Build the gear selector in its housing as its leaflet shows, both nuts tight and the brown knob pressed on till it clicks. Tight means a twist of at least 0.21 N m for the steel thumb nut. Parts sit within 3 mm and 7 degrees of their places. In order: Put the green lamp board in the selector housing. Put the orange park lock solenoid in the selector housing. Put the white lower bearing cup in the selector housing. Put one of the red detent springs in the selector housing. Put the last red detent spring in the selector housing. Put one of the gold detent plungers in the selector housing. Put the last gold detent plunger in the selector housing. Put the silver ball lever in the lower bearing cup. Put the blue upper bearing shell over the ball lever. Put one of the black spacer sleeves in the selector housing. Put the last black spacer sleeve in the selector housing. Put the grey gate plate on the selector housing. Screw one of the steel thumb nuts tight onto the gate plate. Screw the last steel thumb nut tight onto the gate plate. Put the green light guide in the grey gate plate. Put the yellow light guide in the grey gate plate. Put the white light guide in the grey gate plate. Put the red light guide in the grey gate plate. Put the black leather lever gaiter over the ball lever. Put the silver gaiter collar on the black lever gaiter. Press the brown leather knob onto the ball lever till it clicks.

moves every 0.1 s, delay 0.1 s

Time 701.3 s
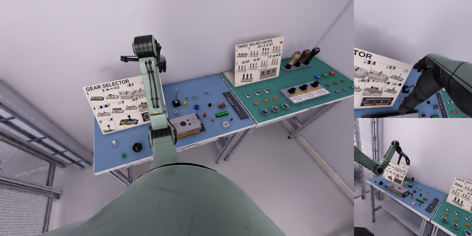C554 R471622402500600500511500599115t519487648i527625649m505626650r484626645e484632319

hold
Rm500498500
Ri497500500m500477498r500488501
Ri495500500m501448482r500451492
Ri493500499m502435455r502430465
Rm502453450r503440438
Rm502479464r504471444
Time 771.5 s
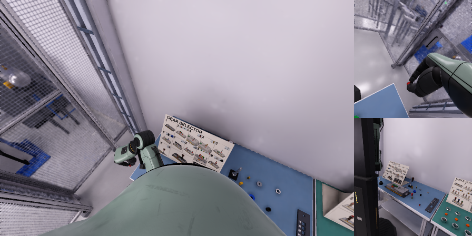C554 R434694314500600500400500493000t520542648i522567650m508554576r486551567e500665248

B500500569
B500500569
B500500569
B500500568
B500500566
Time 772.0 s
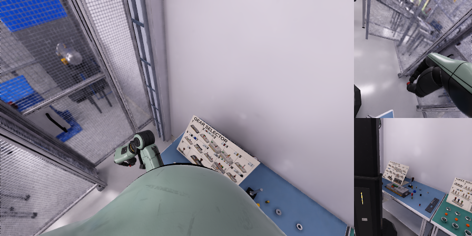C554 R434694314500600500400500493000t520542648i522567650m508554576r486551567e500665248

B500500564
B500500562
B500500560
B500500557
B500500553
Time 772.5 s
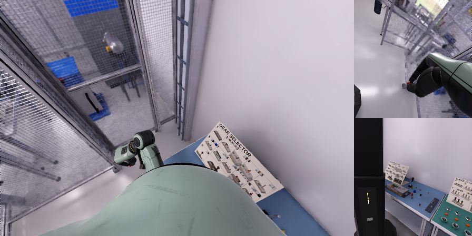C554 R434694314500600500400500493000t520542648i522567650m508554576r486551567e499665248

B500500550
B500500546
B500500542
R501500501 B500500538
B500500533
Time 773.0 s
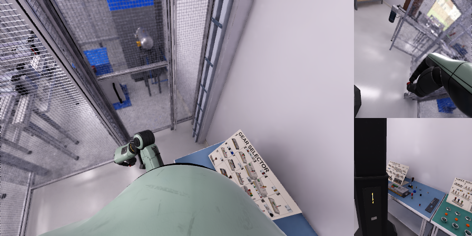C554 R434694314500600500400500493000t520542648i522567650m508554576r486551567e499665248

B500500528
B500500523
B500500518
B500500513
B500500508
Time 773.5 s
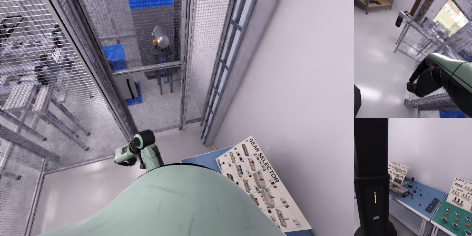C554 R435694315500600500400500493000t520542648i522567650m508554576r486551567e499665248

R501500500
B495500495
B487500486
B478500477
B470500468
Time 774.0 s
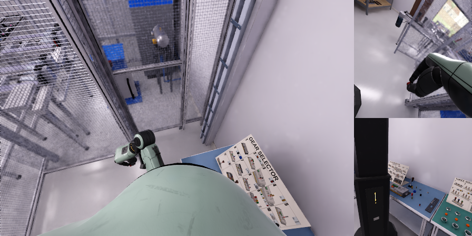C555 R435694314500600500400500493000t520542648i522567650m508554576r486551567e499665248

B462501460
R500499499 B456502452
Rt501512496 B450502448
R500500500 B446503445
R500500499 B442503441
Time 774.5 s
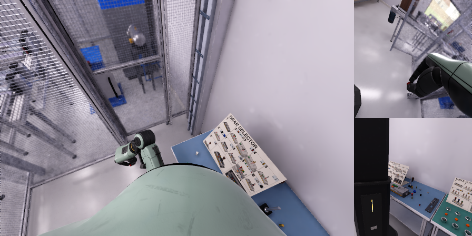C555 R435694314500600500400500493000t520542648i522567650m508554576r486551567e498665251

B440503439
B439503438
B440504437
B441503439
B444503445
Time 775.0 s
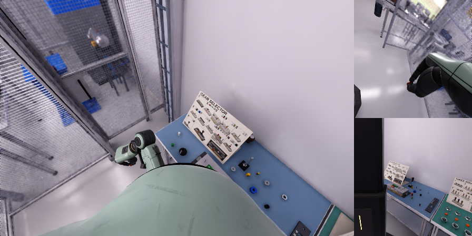C554 R435694315500600500400500493000t520542648i522567650m508554576r486551567e498665252

B448503448
B454502452
B460502460
B467501467
B475501475
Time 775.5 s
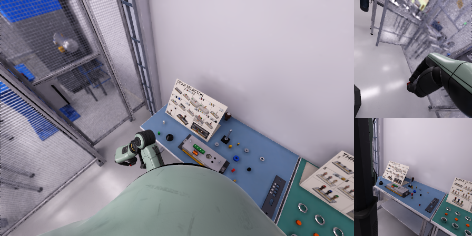C554 R435694315500600500400500493000t520542648i522567650m508554576r486551567e499665251

R499500501 B483501483
R499500501 B492501492
hold
R500501502
hold
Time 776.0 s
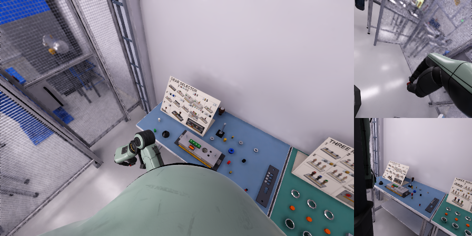C554 R435694315500600500400500493000t520542648i522567650m508554576r486551567e499665249

hold
hold
R511500506500504500500 B500500500
R523502516501509500500
R536503522502516500500
